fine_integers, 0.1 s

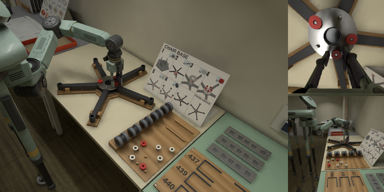R 631 -107 80, 0 0 -100, 99 11 0, 36. Base. Camera 40 -884 828, 55 51 -66, 71 -70 6
63057,-10651,7992,20988,23366,27,3624,0,0,0

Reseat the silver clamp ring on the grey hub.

63061,-10651,8245,21014,23343,25,3625,0,2,0
